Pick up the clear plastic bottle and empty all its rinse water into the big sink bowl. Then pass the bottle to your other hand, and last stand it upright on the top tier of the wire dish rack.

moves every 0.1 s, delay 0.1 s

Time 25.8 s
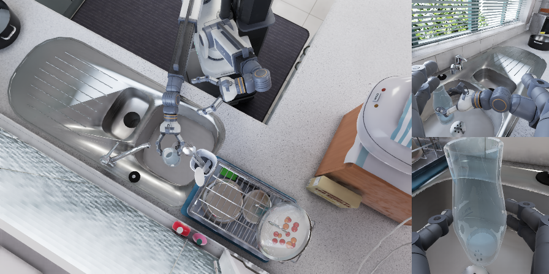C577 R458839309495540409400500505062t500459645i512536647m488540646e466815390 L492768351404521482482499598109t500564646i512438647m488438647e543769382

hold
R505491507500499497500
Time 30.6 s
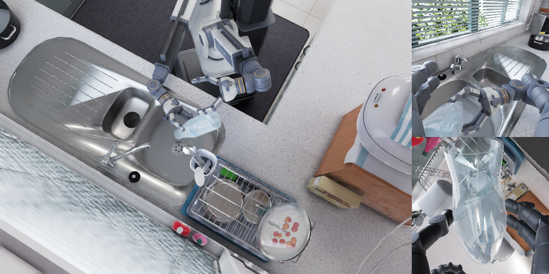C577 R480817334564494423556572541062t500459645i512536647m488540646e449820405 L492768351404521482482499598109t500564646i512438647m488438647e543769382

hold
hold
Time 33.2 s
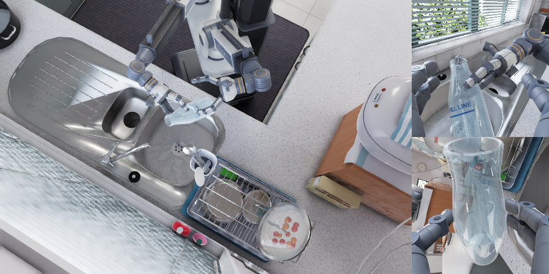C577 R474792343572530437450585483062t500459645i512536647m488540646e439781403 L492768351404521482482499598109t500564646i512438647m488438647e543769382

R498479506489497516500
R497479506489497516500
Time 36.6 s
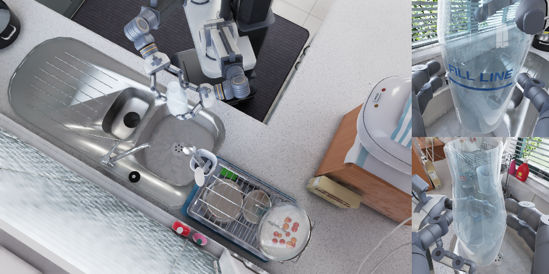C577 R470754350549541423415500447063t500458646i512537647m488540647e448742417 L472773347404521482482500598099t500557646i512441648m488441648e528774379

Lt500502499i500500499m500500499
Lt500497500i500503500m500503500
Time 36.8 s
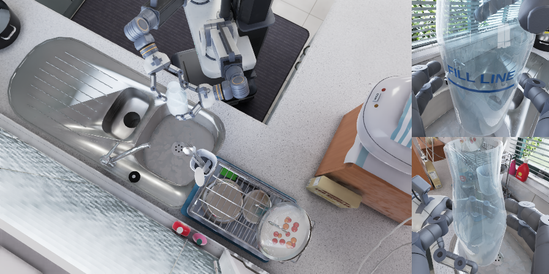C577 R470754350549541423415500447063t500458646i512537647m488540647e448742417 L472774347404521482482500598099t500558646i512442647m488442647e527774379

Lt500496500i500505500m500505500
Lt500496500i500505500m500505500
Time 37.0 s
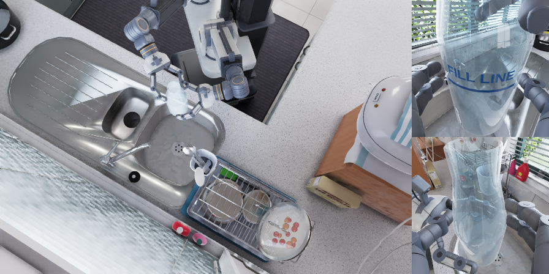C577 R470754350549541423415500447063t500458646i512537647m488540647e448742417 L472774347404521482482500598096t500557646i512443647m488443647e527774379

Li500505500m500505500
Li500505500m500505500
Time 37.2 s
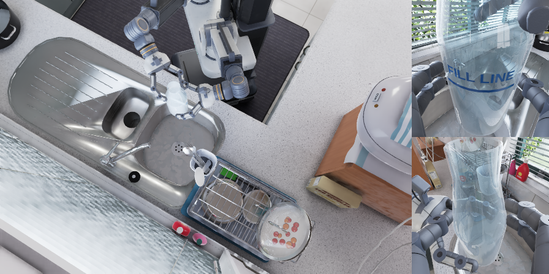C577 R470754350549541423415500447063t500458646i512537647m488540647e448742417 L472774347404521482482500598091t500554646i512446647m488446647e527774379

Lt500498500i500505500m500505500
Lt500497500i500505500m500505500
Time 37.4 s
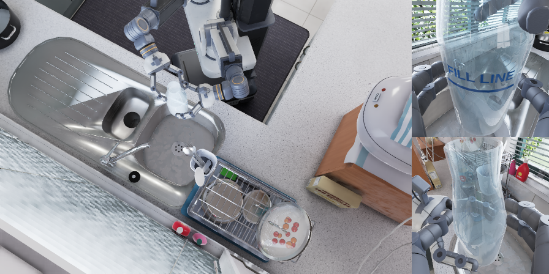C577 R470754350549541423415500447063t500458646i512537647m488540647e448742417 L472774347404521482482500598087t500554646i512449647m488449647e527774379

Lt500497500i500505500m500505500
Lt500497500i500505500m500505500
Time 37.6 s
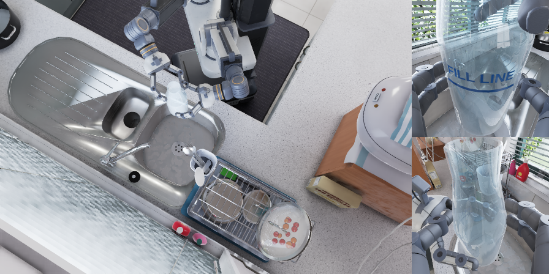C577 R470754350549541423415500447063t500458646i512537647m488540647e448742417 L472774347404521482482500598082t500552646i512452647m488452647e527774379

Lt500496500i500505500m500505500
Lt500496500i500505500m500505500
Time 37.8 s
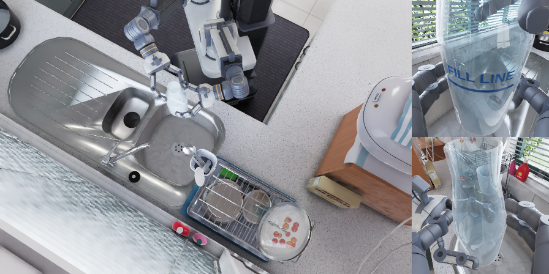C577 R470754350549541423415500447063t500458646i512537647m488540647e448742417 L472774347404521482482500598078t500550646i512455647m488455647e527774379

Lt500501500i500505500m500505500
Lt500498500i500501500m500502500
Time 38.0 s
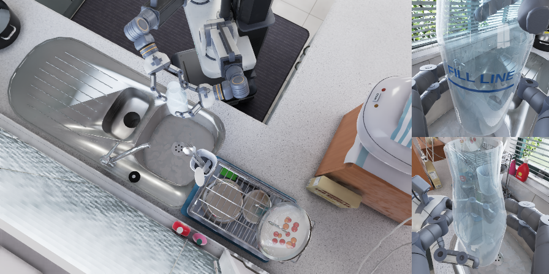C577 R470754350549541423415500447063t500458646i512537647m488540647e448742417 L472774347404521482482500598076t500549646i512457647m488456647e527774379

Lt500494500i500503500m500503500
Lt500489500i500505500m500505500
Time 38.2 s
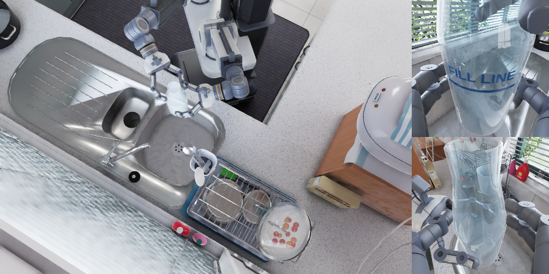C577 R470754350549541423415500447063t500458646i512537647m488540647e448742417 L472774347404521482482500598076t500550645i512457647m488457647e527774379

Li500506500m500506500
Lt500490499i500508499m500508499
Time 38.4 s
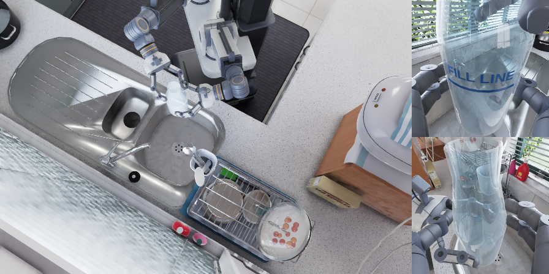C577 R470754350549541423415500447063t500458646i512537647m488540647e448742417 L472774347404521482482500598074t500548646i512457647m488457647e527774379

Lm500509499
hold
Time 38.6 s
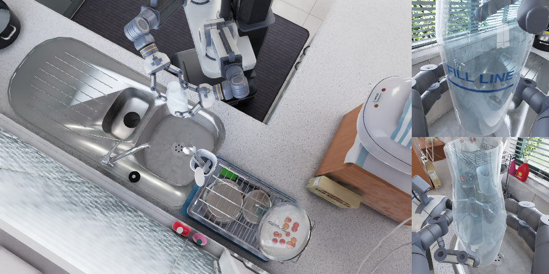C577 R470754350549541423415500447063t500458646i512537647m488540647e448742417 L472774347404521482482500598073t500548645i512457647m488457647e527774379

Lt500491500
hold
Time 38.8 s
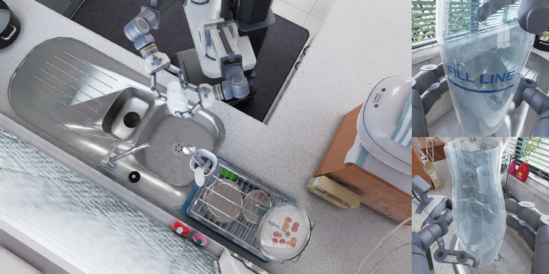C577 R470754350549541423415500447063t500458646i512537647m488540647e448742417 L472774347404521482481500598073t500548645i512458646m488457646e527774379

Rt500508499i500494499m500494499
Rt500503500i500498500m500498500
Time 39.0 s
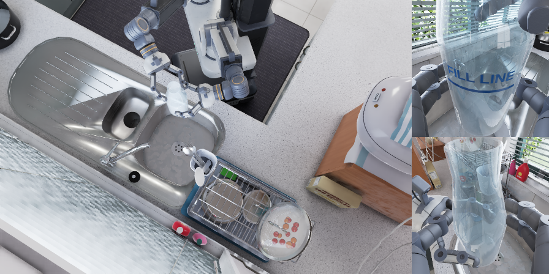C577 R470754350549541423415500447064t500458646i512537647m488540647e448742417 L472774347404521482481500598073t500548645i512458646m488457646e527774379

Rt500499500i500501500m500501500
Rt500498500i500502500m500502500
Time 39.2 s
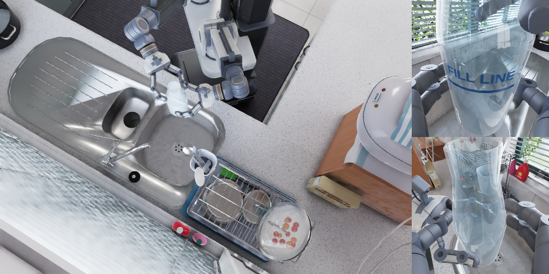C577 R470754350549541423415500447065t500457646i512537647m488540647e448742417 L472774347404521482482500598073t500548645i512458646m488457646e527774379

Rt500497500i500503500m500503500
Rt500496500i500505500m500505500
